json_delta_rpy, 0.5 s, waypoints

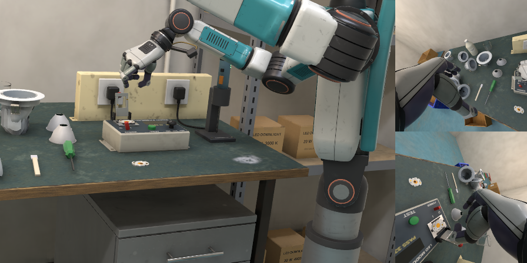R 603 -272 164, 32 -9 -94, 37 93 3, 21, tips 16 20 105, 16 76 105, 7 36 86, -8 31 78, -18 32 69. L 586 -63 445, 0 0 -100, -100 0 0, 93, tips 15 10 122, 21 -103 119, 4 -105 123, -13 -106 119, -28 -102 98. Camera -29 1277 517, 26 -93 -26, -95 -30 11

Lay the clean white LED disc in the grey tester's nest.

{"right": {"position": {"x": -17.9, "y": 17.3, "z": 14.9}, "rotation": {"roll": 0.4, "pitch": 0.4, "yaw": -0.2}, "grip": 0.22, "thumb": {"thumb_x": -0.3, "thumb_y": 0.0, "thumb_z": 0.2}, "index": {"index_x": -0.1, "index_y": 0.1, "index_z": 0.4}, "middle": {"middle_x": 0.0, "middle_y": 0.2, "middle_z": 0.3}, "ring": {"ring_x": 0.0, "ring_y": 0.0, "ring_z": -0.5}, "little": {"little_x": 0.1, "little_y": 0.4, "little_z": 0.9}}, "left": {"position": {"x": 0.4, "y": 0.1, "z": 0.4}}}
